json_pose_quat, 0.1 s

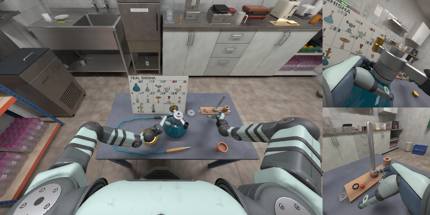R 550 -387 770, 69 37 -62, 47 -88 0, 60, tips 13 -10 103, 13 88 104, 5 37 63, -8 33 58. L 453 -94 844, 9 -97 -22, -100 -9 0, 81, tips 13 9 104, 17 -88 105, 3 -88 105, -11 -88 103. Base. Head 0 55. Camera 127 -1 1458, 57 0 -82, 0 -100 0
{"right": {"position": [0.550, -0.387, 0.770], "rotation": [0.106, -0.873, -0.220, -0.422], "gripper": 0.060, "thumb": [0.013, -0.010, 0.103], "index": [0.013, 0.088, 0.104], "middle": [0.005, 0.037, 0.063], "ring": [-0.008, 0.033, 0.058]}, "left": {"position": [0.453, -0.094, 0.844], "rotation": [0.421, 0.577, -0.527, 0.461], "gripper": 0.081, "thumb": [0.013, 0.009, 0.104], "index": [0.017, -0.088, 0.105], "middle": [0.003, -0.088, 0.105], "ring": [-0.011, -0.088, 0.103]}, "base": [0.000, 0.000, 0.000], "head": [0.003, 0.959]}

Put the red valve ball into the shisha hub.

{"right": {"position": [0.553, -0.385, 0.767], "gripper": 0.052, "thumb": [0.013, -0.004, 0.104], "index": [0.013, 0.080, 0.105], "ring": [-0.008, 0.034, 0.055]}, "left": {"position": [0.453, -0.097, 0.846], "gripper": 0.075, "thumb": [0.013, 0.004, 0.105], "index": [0.017, -0.082, 0.106], "middle": [0.003, -0.084, 0.105], "ring": [-0.011, -0.084, 0.103]}}
